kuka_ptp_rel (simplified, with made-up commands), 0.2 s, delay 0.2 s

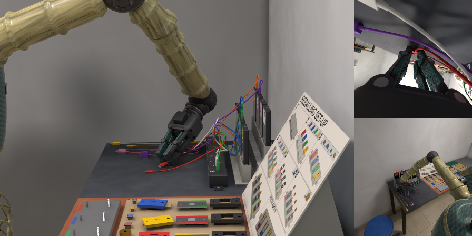R joints 116 25 29 96 -58 -100 2, 632 -333 31, -63 -55 -54, 66 -75 -1, 15. Torso joints 563. Base. Camera 284 -1889 521, 23 94 -23, 97 -24 -3

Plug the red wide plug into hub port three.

PTP_REL {A1 0.47, A2 0.30, A3 0.06, A4 0.28, A5 0.12, A6 0.23, A7 0.14}
GRIP(0.0)
